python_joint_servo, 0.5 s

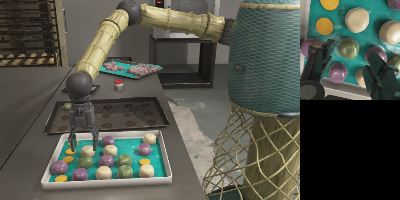R joints 103 17 53 76 113 63 -20, 874 -43 95, 0 0 -100, -93 36 0, 64. Torso joints 689. Base. Camera 1046 843 614, -41 -83 -37, -90 44 1
arm.servo_j([1.806, 0.300, 0.928, 1.329, 1.969, 1.099, -0.341])
arm.gripper.move(0.064)
torso.move(0.689)
base.move(0.000, 0.000, 0.000)

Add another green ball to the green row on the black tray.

arm.servo_j([1.793, 0.293, 0.927, 1.320, 1.961, 1.085, -0.339])
